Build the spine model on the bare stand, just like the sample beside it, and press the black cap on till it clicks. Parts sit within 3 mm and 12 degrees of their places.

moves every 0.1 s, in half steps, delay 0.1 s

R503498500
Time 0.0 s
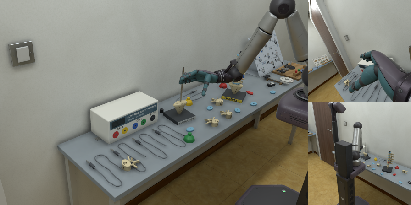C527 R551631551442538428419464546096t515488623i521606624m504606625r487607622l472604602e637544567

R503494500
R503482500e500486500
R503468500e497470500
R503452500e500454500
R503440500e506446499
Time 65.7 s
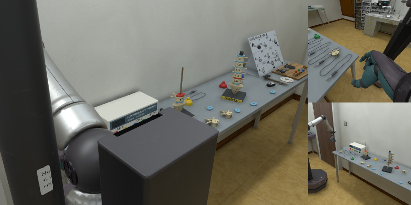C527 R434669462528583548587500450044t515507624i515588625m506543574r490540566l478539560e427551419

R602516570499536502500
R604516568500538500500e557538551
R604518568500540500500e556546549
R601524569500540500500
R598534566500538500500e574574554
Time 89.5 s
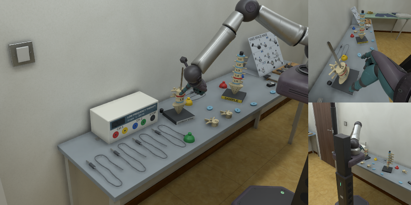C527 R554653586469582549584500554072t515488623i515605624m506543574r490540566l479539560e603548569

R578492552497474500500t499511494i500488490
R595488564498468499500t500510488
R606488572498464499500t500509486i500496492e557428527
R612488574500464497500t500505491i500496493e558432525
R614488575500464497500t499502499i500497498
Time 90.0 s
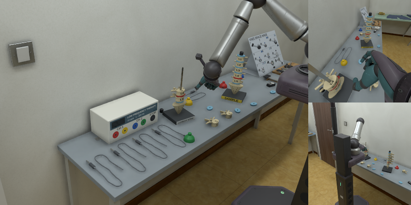C527 R571651599459582540571500570036t516512613i515583615m506543574r490540566l479539560e612535576

R614490575500464497500t500504500i501495498m500500499r500501499l500500499
R614490575498462499500t500502499i500499500m500501500r500501500l501500500
R615490574498462499500t500504497i500496499m500500499r500500499l501500499
R613488572498464499500t500506498i500495499m500500497r500500497l501500497
R612490574500464497500i501494499
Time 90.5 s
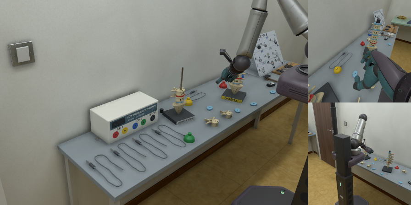C527 R596649615451583526548500588030t515516610i515578611m506544573r490541565l479539559e626523584

R611492576500464497500t500496499i500503498m500500502r500500501l500500501
R610498573500466497500t500494500r500500502l500500502
R610500573500468500500
R609506572500472500500r500500501l500500501
R610510573500474500500i500501500r500500501
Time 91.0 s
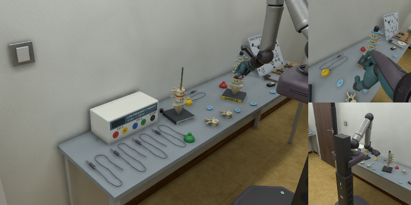C527 R621648632447584512523500597031t515515608i516579609m506543574r490540565l479539559e644519600

R609514572500478500500
R609520572501480498500
R607524570501482498500
R607528570500486500500
R607534568500490500500
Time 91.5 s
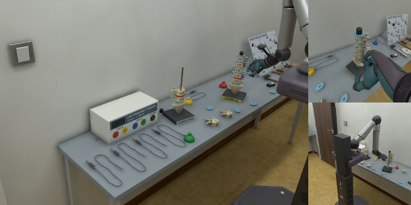C527 R645652648446584503506500600032t515514609i516579609m506544574r490540566l479539559e667523616

R605538566500492500500
R603540565501494498500
R602542567501494498500
R603542565
R602542567500496500500
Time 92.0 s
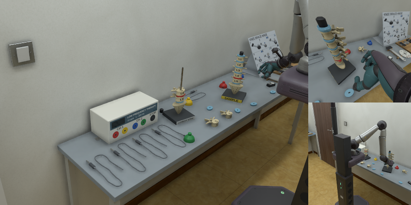C527 R669661664446584500500500600032t515514609i516579609m506544574r490540566l479539559e686533626

R602542567500496500500
R602544567
R601546566501498498500
R599550565501496498500
R596556562
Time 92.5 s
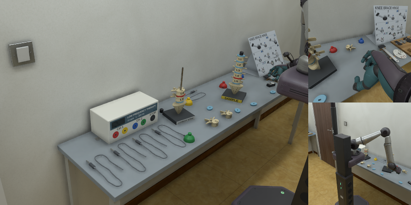C527 R692671680446584498496501600032t515514609i516579609m506544574r490540566l479539559e699548632

R590562560500496500500
R571568552
R553572539
R528564523
R509550511
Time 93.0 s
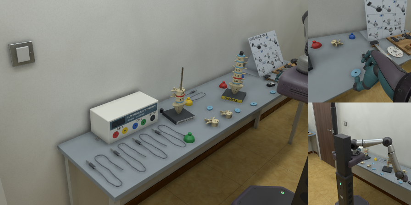C527 R710686693446584495493501600032t515514609i516579609m506544574r490540566l479539559e709570636

R499528502
R498512499
hold
hold
R498498499
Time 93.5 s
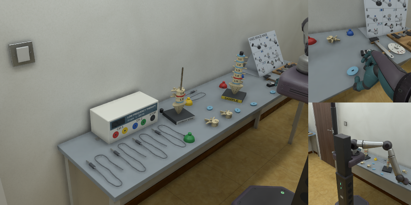C527 R712693694447584496494501600032t515514609i516579609m506544574r490540566l479539559e710577637

hold
hold
R498498496
R495498496
hold
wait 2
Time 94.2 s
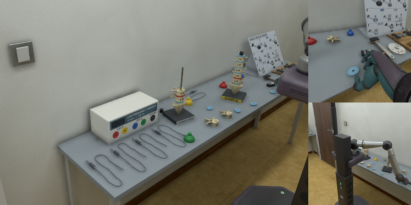C527 R711693694447584496494501600032t515514609i516579609m506544574r490540566l479539559e710577637

R492504497
R485512494501502498500
R478522494501504498500
R475528494500506500500
R476530495
R481528496500504500500
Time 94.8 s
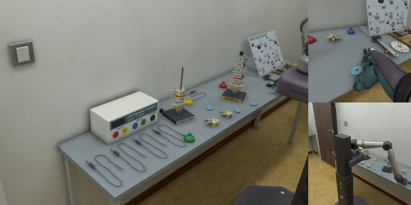C527 R707697693447585498496501600032t515514609i516579609m506544574r490540566l479539559e708578637

R487522498
R492514497
R497506498
Rt501504498i501494498
Rt502512498i502488499
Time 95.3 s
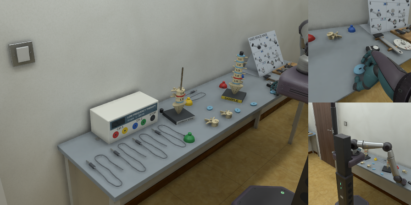C527 R705701693447585498498501600032t516514608i516579609m506544574r490540566l479539559e708581637

R498504499
Rt501511499i500495500
R500500497t499498499i500499499
Rt499500498i500497498m500500497r500500498l500501498
Rr500500497l501500497
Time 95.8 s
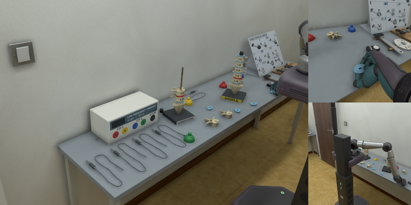C527 R705702693447585498498500600021t517521607i517572608m506543574r490540566l479539559e708582638

Rt500502499m500500497
Rt500503500i501496500m500500497r500500497l501501497
Rm500500497r500500497l500500498
Rm500500497l500500498
Ri500496499m500500497r500501497l500501498
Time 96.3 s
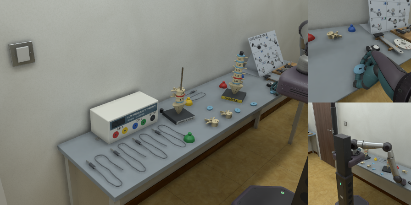C527 R705702693447585498498501600021t517521607i517570608m506544570r490540562l479540555e708582638

R500494497
R500488497
R498474496m500501498r500501499
R493462493
R481450479502502501500
R462442460
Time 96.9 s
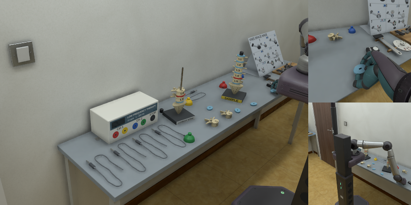C527 R704699693447585498498501600021t517521607i517570608m506544566r490541559l479541553e707578638

R442438440500502500500
R425440426500504500500
R415446416500504500500
R411454408500504500500
R409458407500504500500
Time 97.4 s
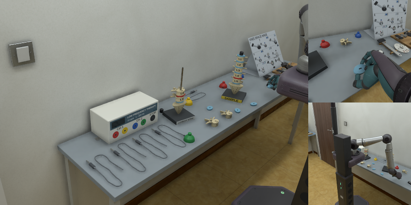C527 R691686680447585501501500600021t517521607i517570608m506545565r490542559l479541553e702560636

R408462406499504502500
R408464406499504502500
R406466405499504502500
R407466407500504500500
R405464409500504500500
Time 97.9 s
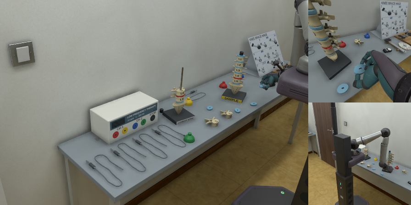C527 R673678661447585502504500600021t517521607i517570608m506545565r490542559l479541553e691548633

R403462412500504500500
R400458417500504500500e419470483
R399456422499504502500e410468477
R398452426499504502500e409464469
R397450430500504500500e411458460
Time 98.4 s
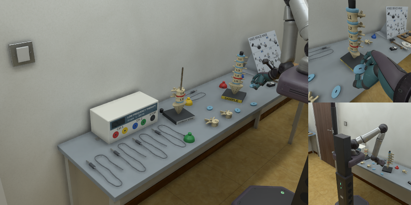C527 R650669642447585504508500600021t517521607i517570608m506545565r490542559l479541553e674541630

R395448434500506500500
R394446438
R394442442500504500500
R393440447500504500500
R392440448500504500500
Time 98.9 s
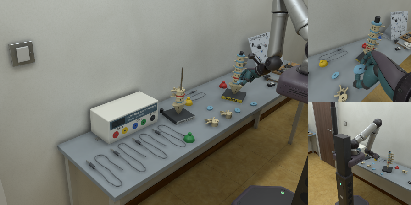C527 R624656626447585506512500599021t517521607i517570608m506545565r490542559l479541553e654530618

R392440451499504502500
R391438453499504502500
R393438454499506502500
R391438453
R391438453500504500500
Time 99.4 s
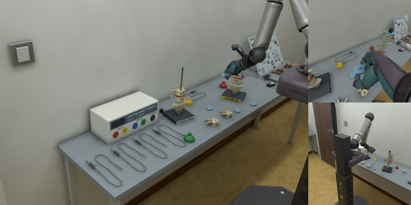C527 R599643615447585508515500599021t517521607i517570608m506545565r490542559l479541553e645517597

R391438453500504500500
R391440456498506499500e487488461
R390442457t499503499l500500499e484498474
R393448464499504502500
R401456470
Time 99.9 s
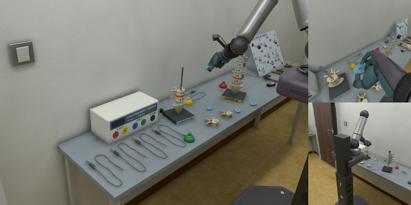C527 R573629605448585510519500598021t517521607i517570608m506545565r490542559l479541553e641512584

R415470480500502500500
R434482492500502500500
R458494499
hold
R497498500
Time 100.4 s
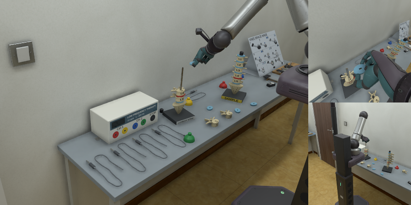C527 R555623601448585510520500598021t516521607i517570608m506545565r490542558l478541553e635515583

hold
hold
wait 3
R508500503
hold
hold
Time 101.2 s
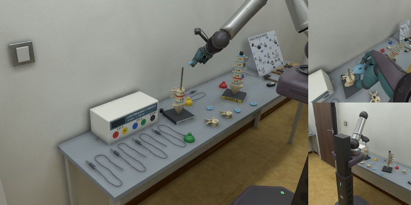C527 R554623601448585510520500598021t516521607i517570608m506545565r490542558l478541553e635516583

hold
R489498502
R475498504
R460502508
R454506509
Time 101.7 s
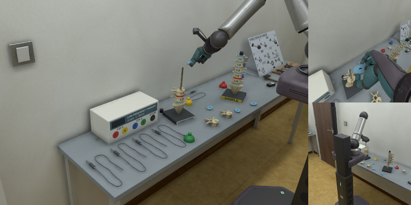C527 R551623602448585510520500598021t516521607i517570608m506545565r490542558l478541553e634517584

R458510507
R465512504
R478512504
R489510502
R499508502
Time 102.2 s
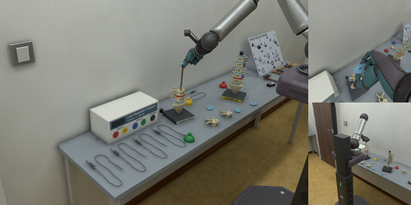C527 R543626603448585510520500598021t516521607i517570608m506545565r490542558l478541553e628522585

R503510500
R503510500
R503510500
R503510500
R503512500
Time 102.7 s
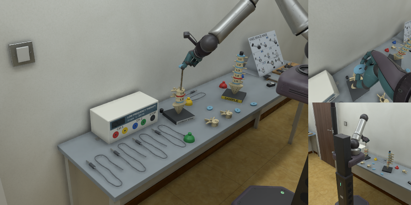C527 R542629603448585510520500598021t516521607i517570608m506545565r490542558l478541553e626524585

R503514500
R503520500
R503528500
R503540500500502500500
R503552500
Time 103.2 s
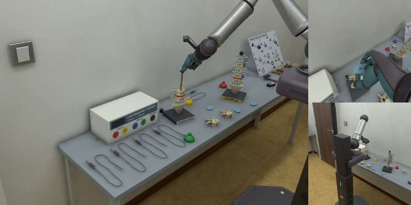C527 R542633603448585510520500598021t516521607i517570608m506545565r490542558l478541553e624526586

R504566501
R504576501
R503582500
R503576500
R503564500
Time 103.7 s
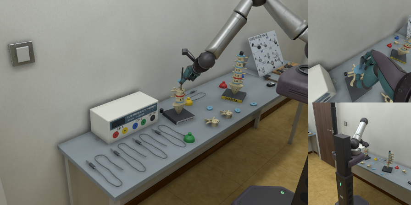C527 R542648603448585511521500598021t516521607i517570608m506545565r490542558l478541553e616536587

R503546500
R504534501
R503520500
R503512500
R503506500
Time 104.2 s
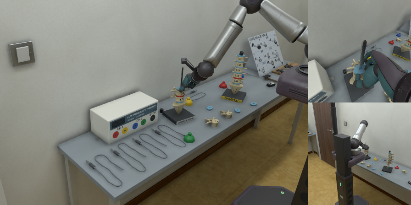C527 R542659603448585511521500598021t516521607i517570608m506545565r490542558l478541553e611544587

hold
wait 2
Rt500502499i501497499
Rt500501500i500499500
Rt500499500i500501500
Rt499496500i499503500
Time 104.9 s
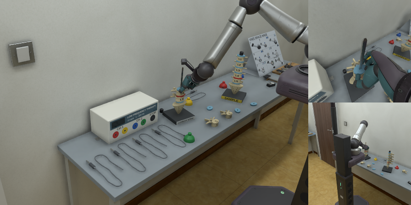C527 R542660603448585511521500598021t517521607i517571608m506545565r490542558l478541553e611544587

Rt498495500i499505499
Rt499493501i499508500m500499504r500499503l500500502
Rt500497500i499506500m500500506r500499505
Ri500503500m500499507r500500504l500499505
R503496500m500500505r500501503
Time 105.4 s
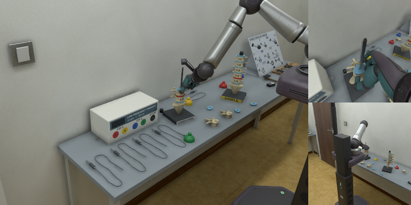C527 R542660603448585511521500598031t515515608i516578608m506544567r490541560l478541553e611544587

R504488501r500500502l501499504
R508478499m500500502r500500502
R522468496
R540464492r500499501l500500501
R561464487r500499501
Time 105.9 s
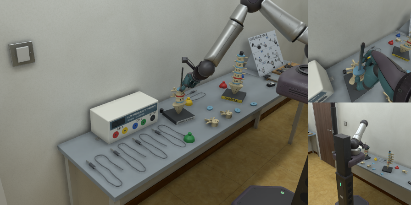C527 R543658603448585511521500598031t516515607i516579608m506544574r490541565l479539559e612542587

R576466484
R578474485
R569480486
R546490491
hold
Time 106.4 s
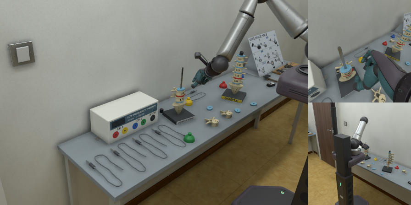C527 R558651600448585511521500598031t516515607i516579608m506544574r490540566l479539559e619531586

hold
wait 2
Rt501499504i499503506
Rt503492512i498511514
Rt500483516i499520516
Rt498476511i500522509
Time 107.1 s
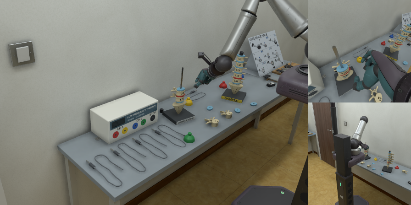C527 R561650599448585511521500598033t516514609i515581611m506544574r490540566l479539559e620530586

Rt498482504i501513502
Rt500489500i501506499
Rt500496500
Ri500501500
Rt499500500
